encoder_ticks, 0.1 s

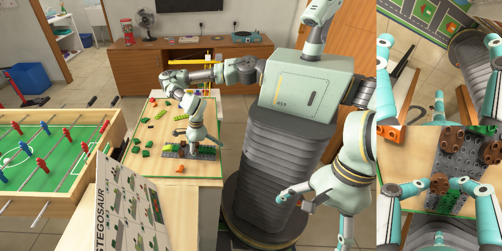R joints 61 69 -67 135 -138 115 16, 320 -311 51, 0 0 -100, -98 -18 0, 92, tips 0 -24 145, 21 13 146, -98 56 127. L joints 111 26 -97 81 -110 117 -74, 530 137 260, 0 0 -100, 0 -100 0, 142, tips 0 82 147, 71 -41 147, -71 -41 147. Torso joints 292. Base. Camera 862 31 708, -64 -45 -62, -54 84 -5
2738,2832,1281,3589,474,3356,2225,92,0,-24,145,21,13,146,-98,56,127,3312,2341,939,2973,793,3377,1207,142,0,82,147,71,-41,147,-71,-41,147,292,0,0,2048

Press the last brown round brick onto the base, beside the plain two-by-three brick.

2736,2833,1281,3588,474,3353,2225,77,0,-19,144,16,6,143,-98,56,127,3313,2341,940,2973,793,3377,1207,142,0,82,147,71,-41,147,-71,-41,147,292,0,0,2048
